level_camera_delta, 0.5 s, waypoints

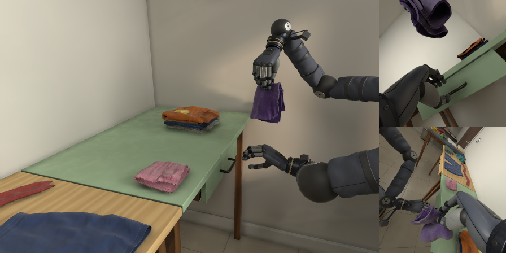R 280 180 990, 0 100 0, -67 0 -74, 3, tips 15 35 125, 21 53 126, 9 54 127, -13 48 122, -27 49 109. L 206 451 938, -80 47 36, 43 88 -19, 30, tips 15 -24 125, 21 -69 126, 4 -69 126, -13 -69 122, -28 -71 109. Base. Camera 1201, -1 31 95, 100 4 0

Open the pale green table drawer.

R500500500500500500497t506544476i498474487m496485492r500499500l500500500 L438533531500500500501t500500500l500500500 B500500500
